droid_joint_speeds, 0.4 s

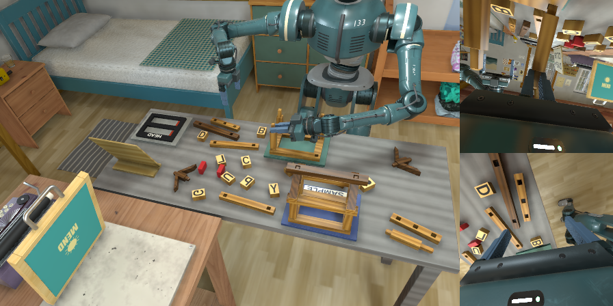R joints 26 80 -16 119 -93 103 -53, 350 -393 162, 0 0 -100, -100 8 0, 110. L joints 59 14 -72 78 117 -33 -62, 494 -160 144, 5 -97 -25, 100 5 0, 11. Torso joints 435. Base. Camera 1416 146 1001, -62 -35 -70, -38 92 -12

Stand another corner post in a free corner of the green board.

[0.02, -0.02, -0.01, -0.02, -0.01, 0.03, -0.01, 0.00, 0.00, -0.02, -0.10, -0.08, 0.03, 0.00, -0.05, 1.00, -0.003, 0.000, 0.000, 0.000]
